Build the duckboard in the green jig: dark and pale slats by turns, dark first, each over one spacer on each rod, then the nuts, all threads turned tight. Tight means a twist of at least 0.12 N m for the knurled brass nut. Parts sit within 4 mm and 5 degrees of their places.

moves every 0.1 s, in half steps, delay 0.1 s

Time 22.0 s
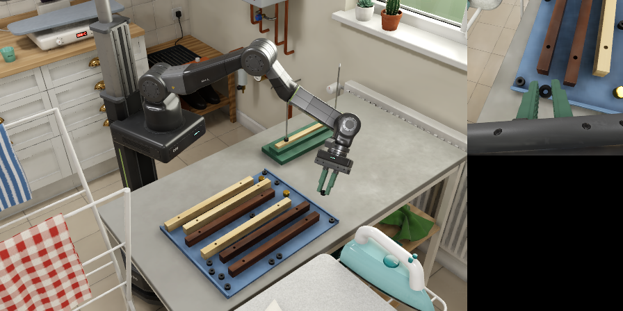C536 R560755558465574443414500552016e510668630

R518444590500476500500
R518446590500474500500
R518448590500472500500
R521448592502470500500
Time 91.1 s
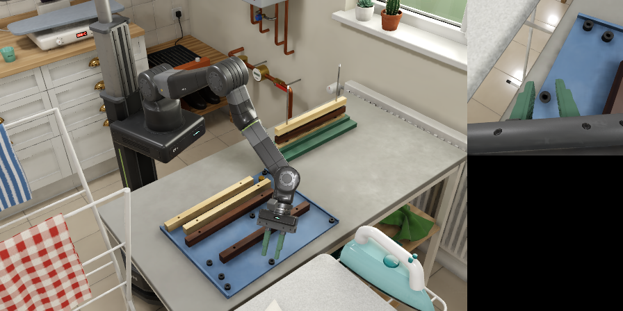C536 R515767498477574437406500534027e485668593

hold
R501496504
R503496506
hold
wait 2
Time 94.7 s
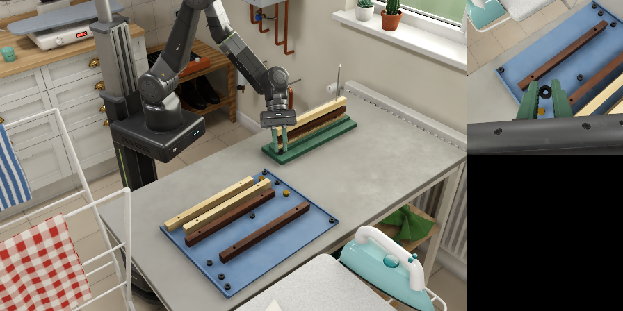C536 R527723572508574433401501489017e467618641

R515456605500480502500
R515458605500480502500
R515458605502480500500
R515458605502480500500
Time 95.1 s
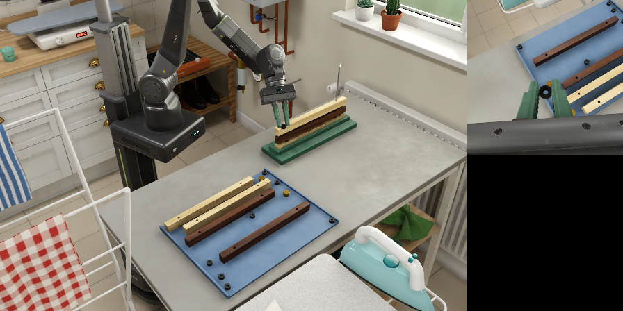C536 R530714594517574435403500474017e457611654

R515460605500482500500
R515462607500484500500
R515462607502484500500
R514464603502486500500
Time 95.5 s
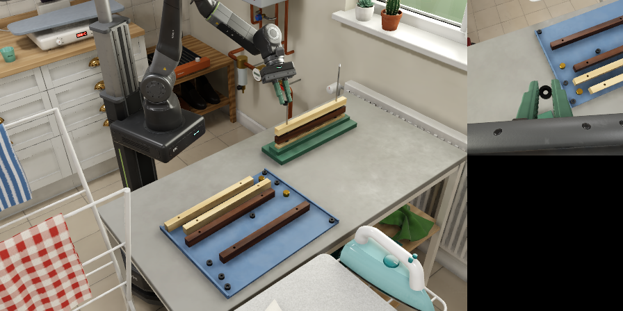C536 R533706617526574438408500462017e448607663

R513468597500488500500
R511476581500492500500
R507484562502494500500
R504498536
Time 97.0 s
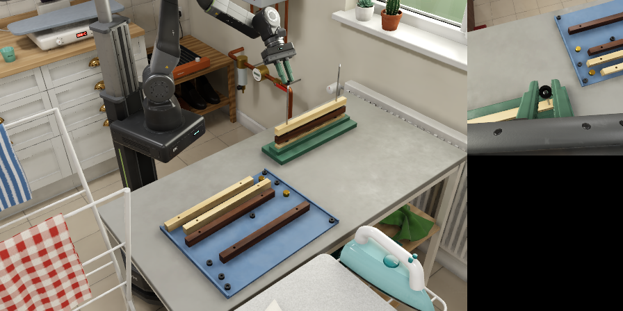C536 R536701640531574441411500454017e443606670

hold
R500506498
R500512498
R500524498
R500538498
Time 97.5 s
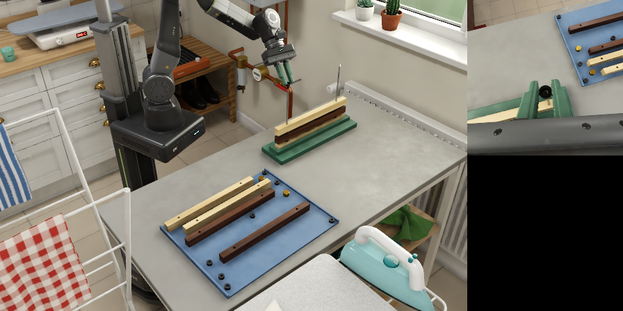C536 R537704640531574441411501454017e445606670

R500566498
R498590498
R498604500
R498606500
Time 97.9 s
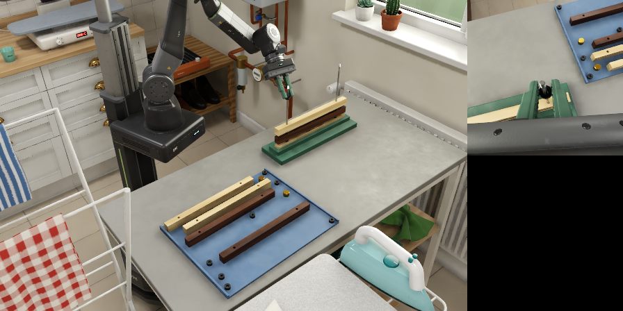C536 R537719639531574440411500454016e454609671

R498600498
R498588498
R498564500
R498538500500500500510
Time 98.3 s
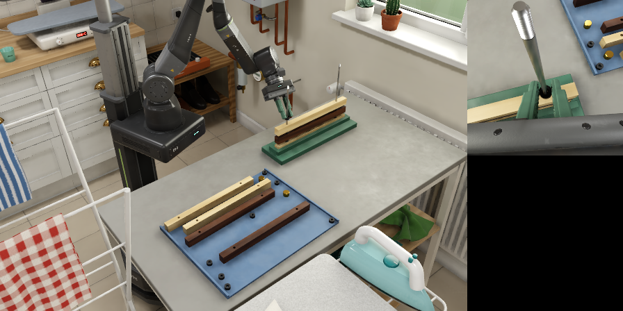C536 R537740639531574440411500454016e471617672

R498518498
R498508498
hold
hold
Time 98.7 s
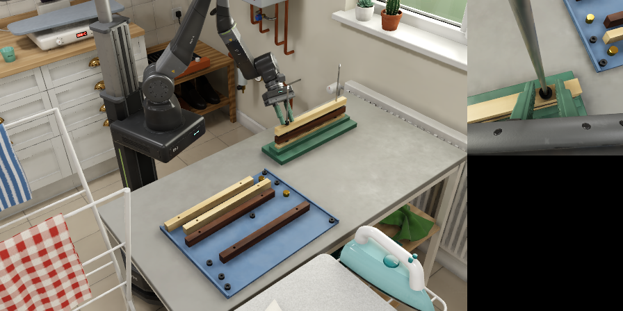C536 R537744639531574440411500454026e476620672

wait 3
R490492512
R482488526
R474482535
R465478533
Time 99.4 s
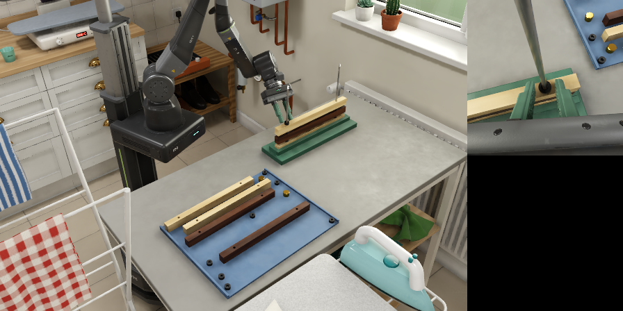C536 R535742642531574441411500454026e474619674

R452480505500504500500
R441486468500508500500
R435492434500512500500
R433496412500514500500
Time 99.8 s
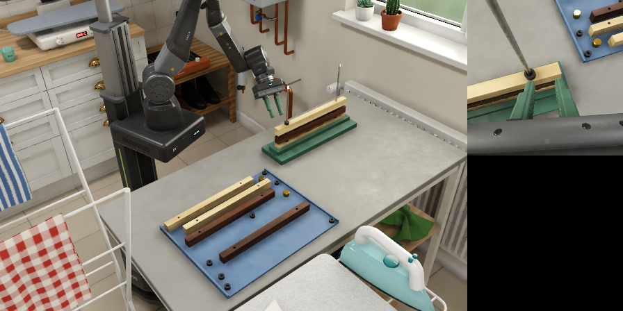C536 R526739643530574440410500456026e466615674

R438502401500516500500
R445506398500518502500
R453510395500520500500
R457512394500520500500
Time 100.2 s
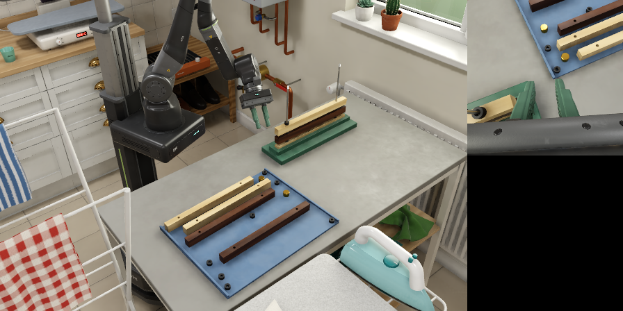C536 R513739623522574437406500467026e463613663

R459514394500522500500
R462514393500524500500
R466514392500524500500
R468514392498524500500
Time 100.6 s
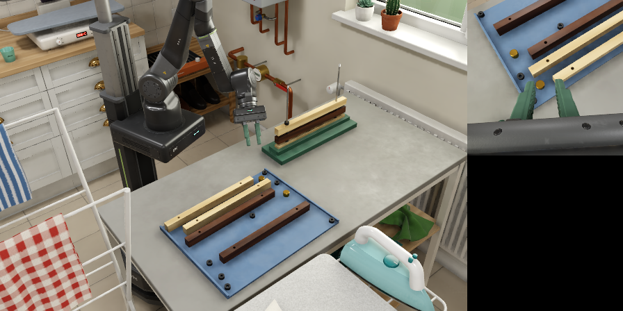C536 R504742600511575435401500483026e464615648

R468518392498524500500
R472518391498524500500
R474518391498526500500
R477518392500526500500
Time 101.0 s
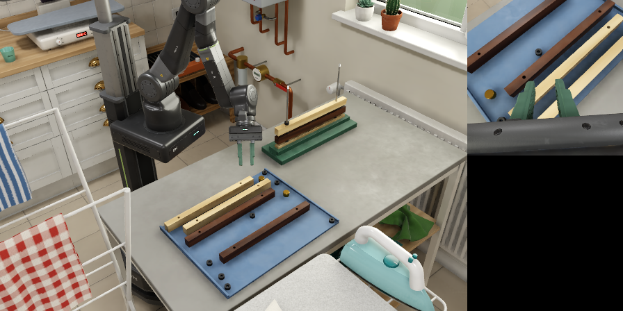C536 R498746576499575433400500501026e466620633

R477518392500524500500
R477518394498524498500
R477520394498524500500
R477518394498524500500
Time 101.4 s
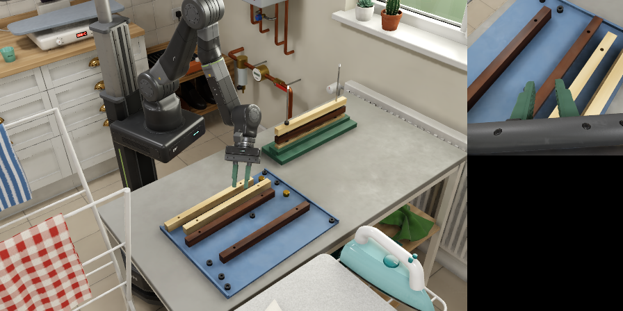C536 R492750553487575435402500520026e468627619

R479518394498524500500
R479518394500524500500
R479518394500522500500
R479518394498520500500
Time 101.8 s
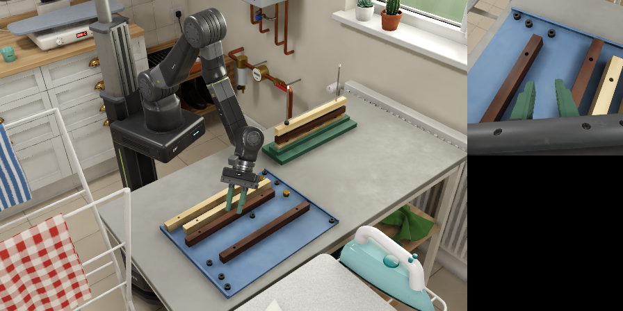C536 R487755529475575438407500537026e470637606

R479518394498518500500
R481520396498518500500
R481518396498516500500
R484518399500514500500
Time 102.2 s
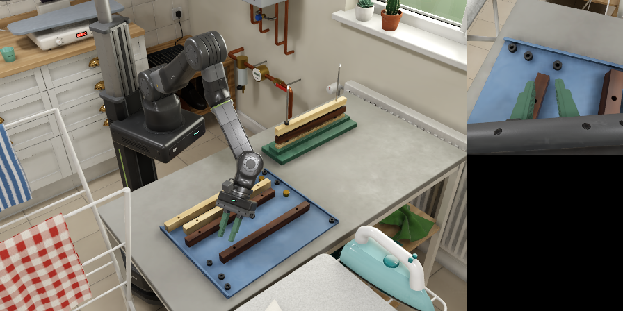C536 R482759506466575442413500550026e470649593

R487518415500510500500
R490520435498508500500
R497520462
R499520486
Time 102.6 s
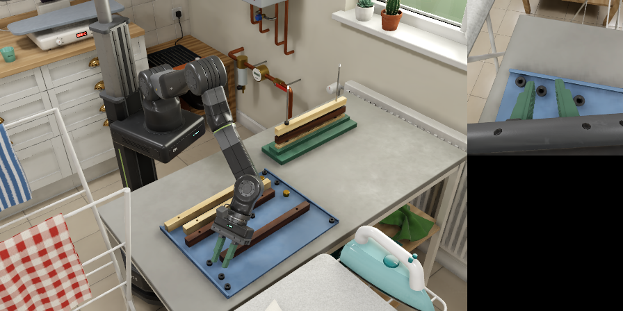C536 R478764487461575446418499557026e470663583

hold
R500502502
hold
hold
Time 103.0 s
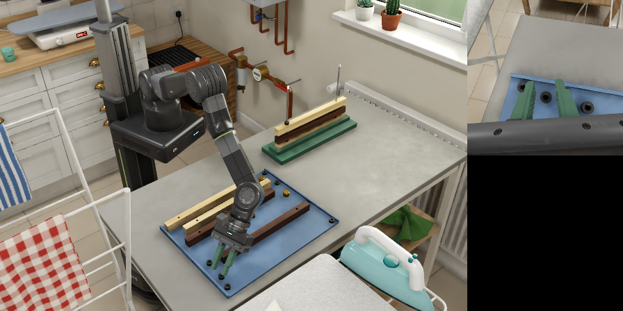C536 R478767485461574445418500558026e470667581

hold
hold
R501496506
hold
R501496506
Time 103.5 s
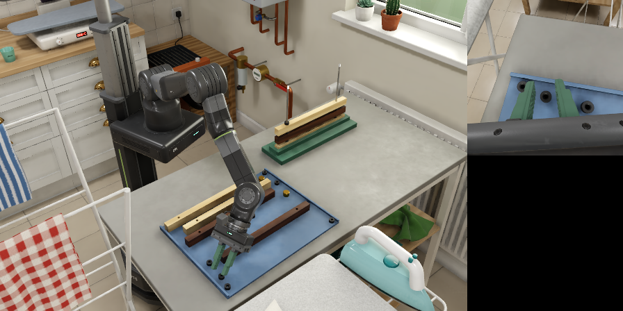C536 R478767485461574445418500558026e470667581

hold
hold
hold
R500510500
R500522500
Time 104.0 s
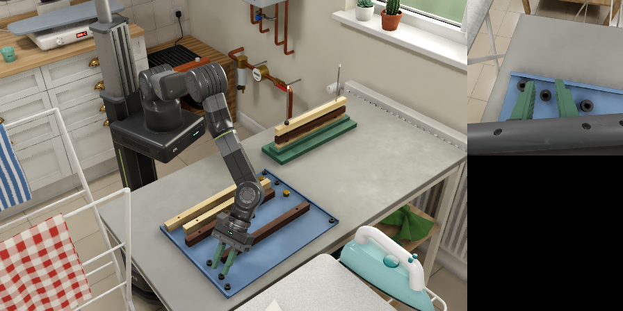C536 R478767485461574445418500558026e470666581

R500528502
R501524504500500498473
R501516504
R498508502500500500500
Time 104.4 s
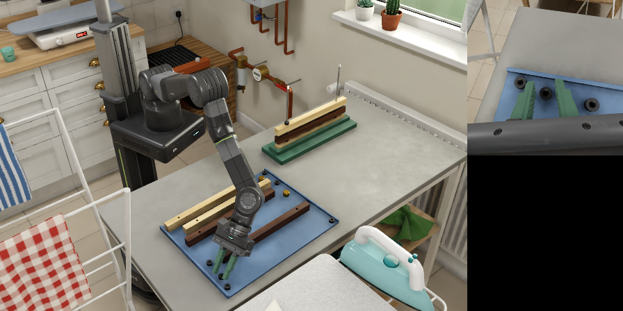C536 R479772485461574445418500558026e471670580

hold
hold
R500498502
hold
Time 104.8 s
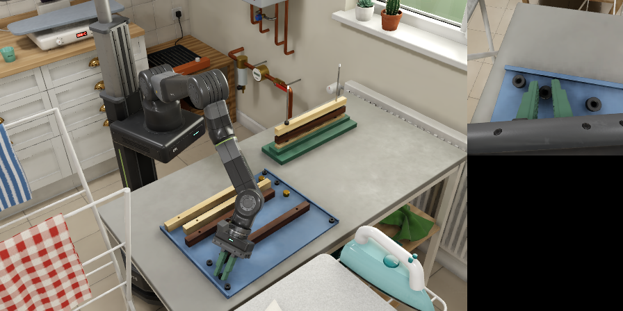C536 R479774485461574446418500558017e471671580

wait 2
R501484504
R501466506
R504442513500498500500
R513428526
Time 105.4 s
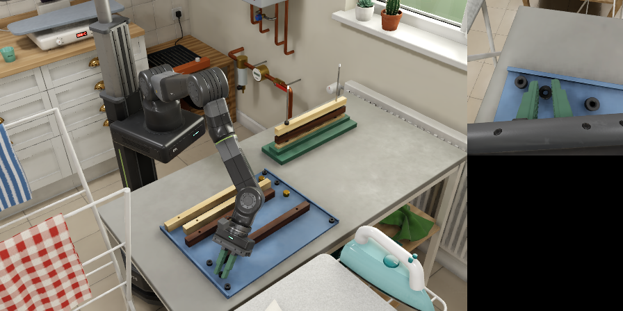C536 R479771485462574445418500558017e471669580

R528430554500494500500
R540444578500490500500
R549452591500488500500
R551458592500488500500
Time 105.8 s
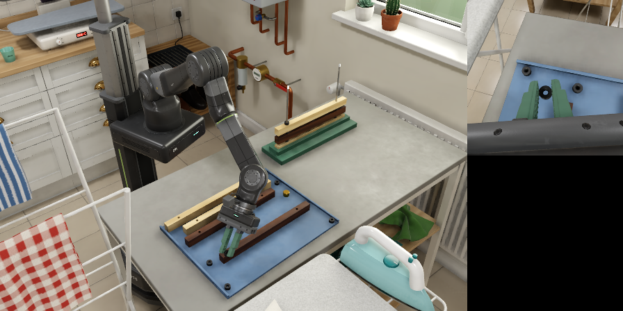C536 R484757496464574443416500554017e471655590

R552460594500486500500
R552460594500486500500
R550460595500484500500
R552462594502482500500
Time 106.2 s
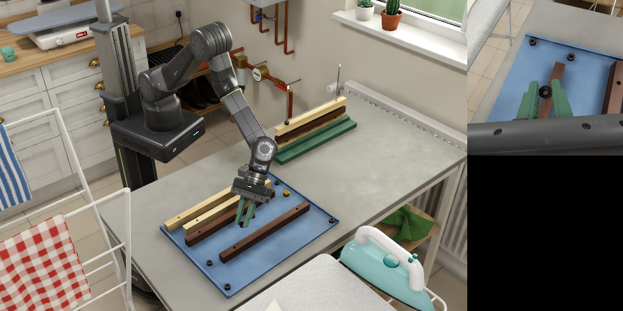C536 R496748515470574440411500545017e474642604

R552462594502482500500
R552460594500482500500
R552462594500482500500
R552462594500480500500
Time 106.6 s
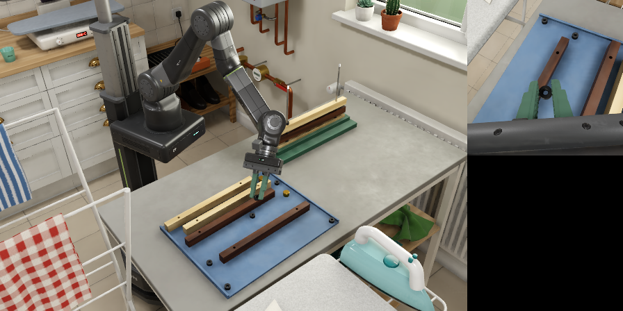C536 R507740536479574436405500532017e475632618

R553464592502480500500
R553464594502478500500
R553466594500478500500
R552466594500478500500
